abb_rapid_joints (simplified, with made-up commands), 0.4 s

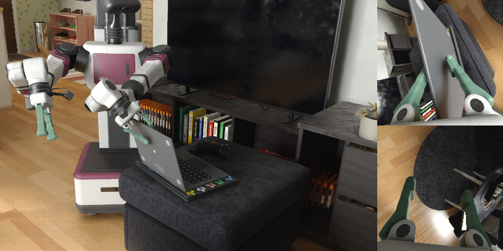R joints 68 24 54 -149 93 -84, 663 -163 615, 46 19 -87, 88 -1 47, 100. L joints 73 -13 33 -42 -105 -143, 601 149 581, 23 70 -68, 39 -71 -59, 25. Torso joints 307. Camera 1787 134 1047, -93 11 -34, 11 99 4
T_ROB_R: MoveAbsJ [67.9,24.5,53.6,-148.5,92.8,-84.1], v10, fine, tool0;
T_ROB_R: g_MoveTo 100.0;
T_ROB_L: MoveAbsJ [72.6,-13.2,33.3,-41.8,-105.2,-143.0], v10, fine, tool0;
T_ROB_L: g_MoveTo 24.6;
Set_torso [307.3];

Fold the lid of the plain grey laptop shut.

T_ROB_R: MoveAbsJ [67.9,24.5,53.7,-148.6,92.8,-84.1], v10, fine, tool0;
T_ROB_L: MoveAbsJ [74.1,-11.5,33.5,-35.9,-106.4,-141.5], v60, fine, tool0;
T_ROB_L: g_MoveTo 29.6;
